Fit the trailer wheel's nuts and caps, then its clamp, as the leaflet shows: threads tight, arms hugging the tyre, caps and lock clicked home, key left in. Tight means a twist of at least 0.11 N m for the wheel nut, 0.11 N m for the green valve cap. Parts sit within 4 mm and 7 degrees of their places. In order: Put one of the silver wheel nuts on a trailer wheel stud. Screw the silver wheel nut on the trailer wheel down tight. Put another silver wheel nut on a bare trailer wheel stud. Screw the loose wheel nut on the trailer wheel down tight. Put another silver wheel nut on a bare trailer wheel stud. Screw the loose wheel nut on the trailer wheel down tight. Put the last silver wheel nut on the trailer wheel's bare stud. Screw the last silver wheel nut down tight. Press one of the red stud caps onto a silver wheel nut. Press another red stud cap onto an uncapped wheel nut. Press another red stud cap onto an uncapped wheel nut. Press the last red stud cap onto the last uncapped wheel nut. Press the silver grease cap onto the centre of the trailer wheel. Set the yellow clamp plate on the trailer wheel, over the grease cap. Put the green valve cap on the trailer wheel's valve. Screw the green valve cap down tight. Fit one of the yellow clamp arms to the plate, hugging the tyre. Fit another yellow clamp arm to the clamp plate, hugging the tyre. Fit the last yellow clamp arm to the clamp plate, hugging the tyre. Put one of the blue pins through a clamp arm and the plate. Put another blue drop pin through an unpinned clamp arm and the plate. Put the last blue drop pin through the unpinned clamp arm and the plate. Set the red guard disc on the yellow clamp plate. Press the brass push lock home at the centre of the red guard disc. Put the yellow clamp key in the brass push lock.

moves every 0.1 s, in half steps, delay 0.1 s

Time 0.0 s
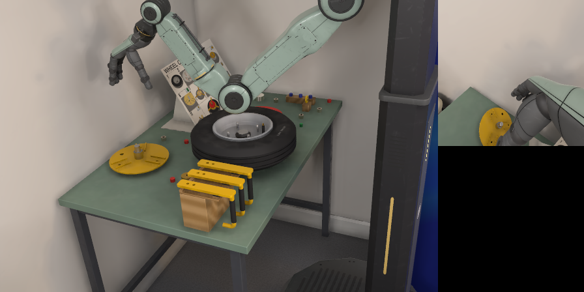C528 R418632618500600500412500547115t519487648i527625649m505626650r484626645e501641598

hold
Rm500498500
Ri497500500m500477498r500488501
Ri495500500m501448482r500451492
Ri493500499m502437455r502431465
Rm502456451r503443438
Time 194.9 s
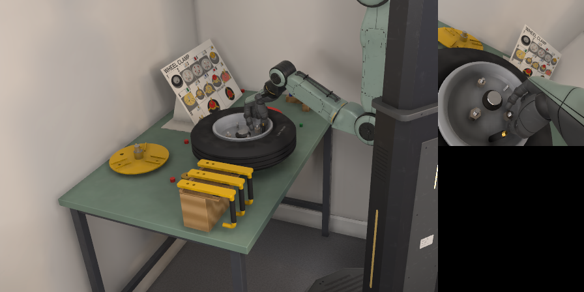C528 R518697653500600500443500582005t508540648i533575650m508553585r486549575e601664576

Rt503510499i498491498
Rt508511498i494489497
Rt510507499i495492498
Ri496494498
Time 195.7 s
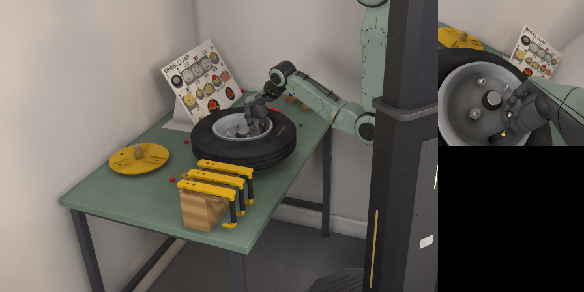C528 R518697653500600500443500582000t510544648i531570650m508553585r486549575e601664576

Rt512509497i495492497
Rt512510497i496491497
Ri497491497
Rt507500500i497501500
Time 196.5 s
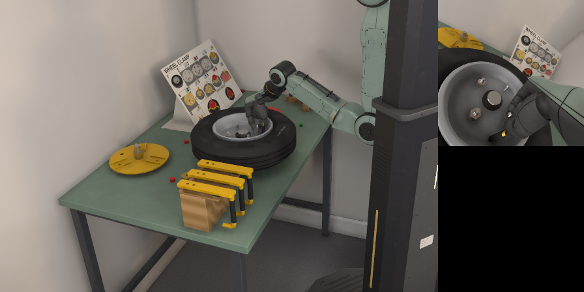C528 R518697653500600500443500582009t521537648i521577649m508553585r486549575e601664576

Rt487504500i512497500
Rt486508500i513493500
Rt491508500i508492500
Rt500509499i501492499
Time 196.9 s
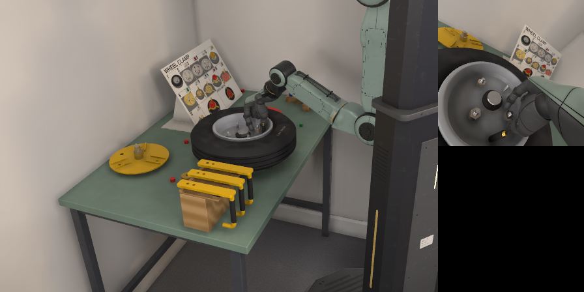C528 R518697653500600500443500582002t506542648i535573650m508553585r486549575e601664576

Rt507510499i496490498
Rt510511498i494489497
Rt510507499i495493498
Rt510507499
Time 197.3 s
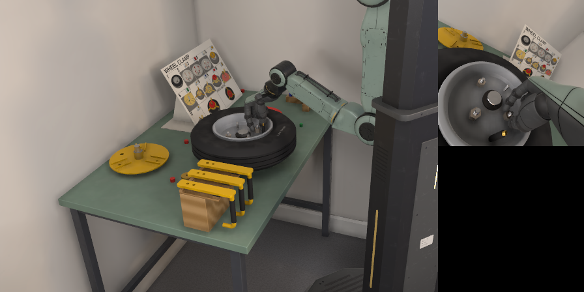C528 R518697652500600500443500582000t506546648i533568650m508553585r486549575e601664576

Rt511507499i495494497
Rt511508498i495494497
Rt510509497i494494497
Rt511510496i495493497
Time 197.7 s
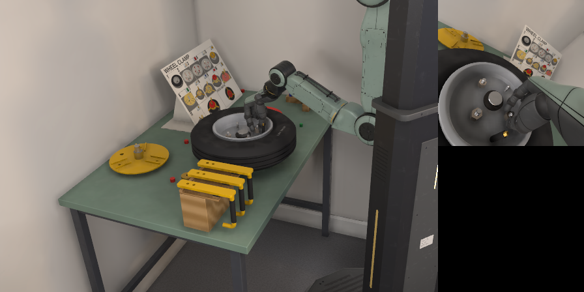C528 R518697652500600500443500582000t512543649i530570650m508553585r486549575e601664576

Rt511510496i495492497
R507500506t510511496i496491497
hold
R499500498t504510497i499492497
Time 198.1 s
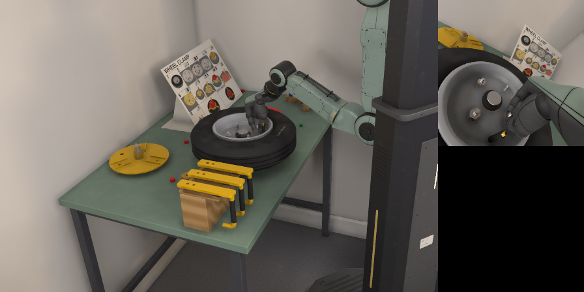C528 R518697653500600500443500582004t518540649i523573650m508553585r486549575e601664576

Rt503503499i499499499
R502498499t504497500i499505500
Rt504496500i499505500
Rt502497500
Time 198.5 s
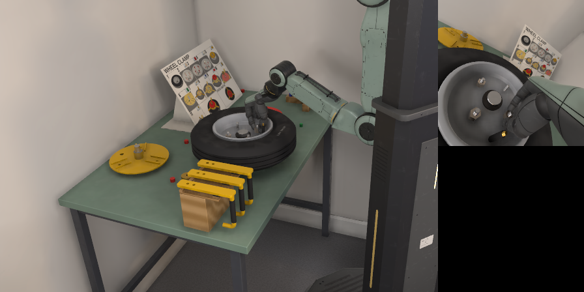C528 R518697653500600500443500582008t521538648i521577650m508553585r486549575e601664576

Rt499498500i500501500
Ri501500500
Rt501500500i499500500
Rt500499500i499500500m500500502r500500501
Rt499499500i499499500r500499504
Ri500499500m499500503r500499504
R498500501500498500500t499499500
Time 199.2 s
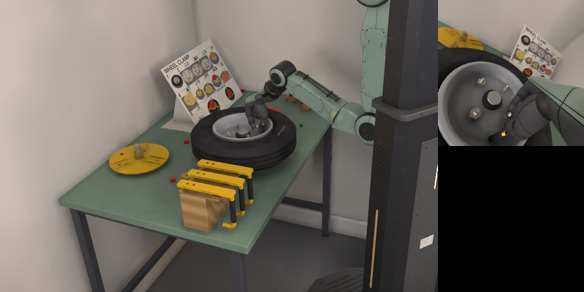C528 R518697653500600500443500582011t520535648i520578650m508553586r487549577e601664576

R496500502500488500500m500500502
R497500503500478500500
R499500503500474500500m500499502
R500500500500474500500
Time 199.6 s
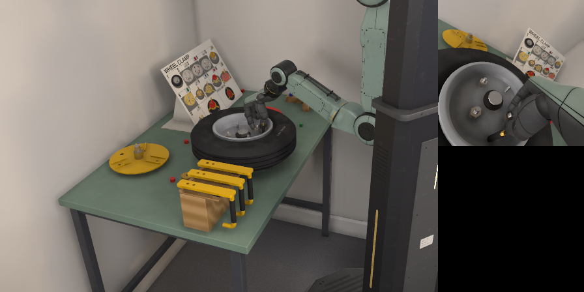C528 R518697653500600500436500577011t519535648i520578650m508553588r486548580e600664576

R500500500500474500500
R500500500500478500500
R500500500500488500500
hold
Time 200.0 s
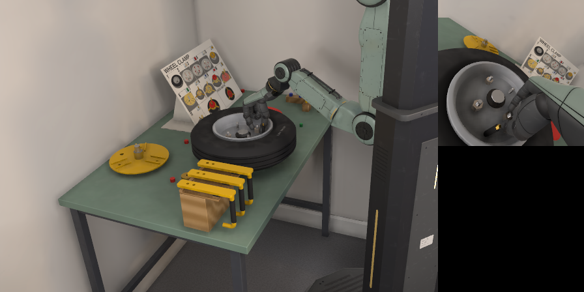C528 R518697653500600500422500563011t519535648i521578650m508552590r486548580e599664577

hold
Rt500502500i500498500
Rt500504500i500496500
hold
Rt500499500i501496500
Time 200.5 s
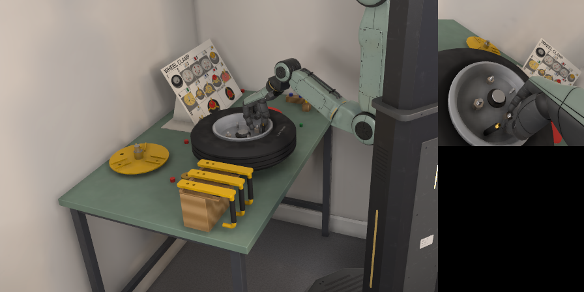C528 R518697653500600500422500562008t520536648i521576650m508552590r486548580e599664577

Ri501496500
Ri501496500
Rt500502500i500498500
Rt501512497i501490496m500500497r500500498
Rt502521494i503481493m500499496r500500496
